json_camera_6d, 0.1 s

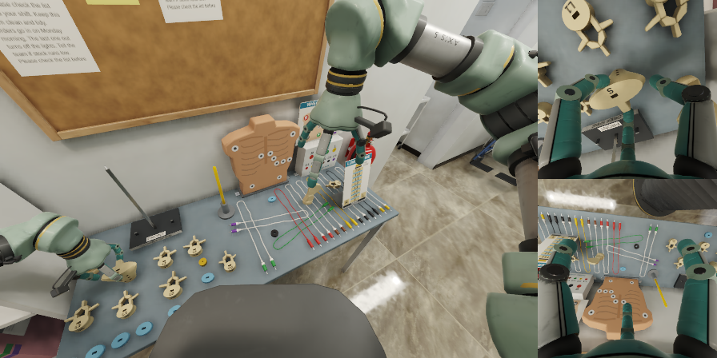R 126 -45 409, 0 72 69, -100 1 -1, 142, tips 0 -82 147, 71 41 147, -71 41 147. L -507 294 579, 0 72 69, -87 34 -35, 64, tips 0 43 146, 34 -17 148, -34 -17 148. Base. Camera 1470, 0 -72 -69
{"right": {"position": [0.126, -0.045, 0.409], "rotation": [0.019, 0.689, -0.724, -1.000, 0.013, -0.013], "gripper": 0.142, "thumb": [0.000, -0.082, 0.147], "index": [0.071, 0.041, 0.147], "middle": [-0.071, 0.041, 0.147]}, "left": {"position": [-0.507, 0.294, 0.579], "rotation": [0.490, 0.602, -0.630, -0.871, 0.339, -0.354], "gripper": 0.064, "thumb": [0.000, 0.043, 0.146], "index": [0.034, -0.017, 0.148], "middle": [-0.034, -0.017, 0.148]}, "base": [0.000, 0.000, 0.000]}

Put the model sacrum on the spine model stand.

{"right": {"position": [0.126, -0.045, 0.410], "rotation": [0.019, 0.689, -0.725, -1.000, 0.014, -0.013], "gripper": 0.142, "thumb": [0.000, -0.082, 0.147], "index": [0.071, 0.041, 0.147], "middle": [-0.071, 0.041, 0.147]}, "left": {"position": [-0.505, 0.252, 0.548], "rotation": [0.490, 0.603, -0.629, -0.872, 0.339, -0.354], "gripper": 0.049, "thumb": [0.000, 0.043, 0.146], "index": [0.023, -0.015, 0.147], "middle": [-0.023, -0.015, 0.146]}, "base": [0.000, 0.000, 0.000]}
